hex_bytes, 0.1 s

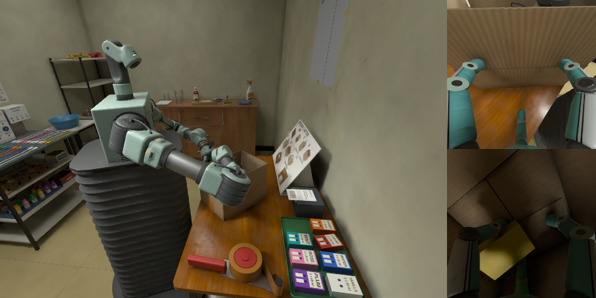R -18 639 762, 0 100 0, -41 0 -91, 70, tips 0 -38 147, 47 27 147, -32 19 148. L -47 561 905, 47 53 -71, -57 -43 -70, 135, tips 0 75 147, 66 -38 146, -65 -38 147. Base. Camera 662, -1 44 90, 100 3 0

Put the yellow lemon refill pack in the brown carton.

8008008008008008009CA8008008008008008008008008008008008008008008000BB800800800800800800800800800800800800
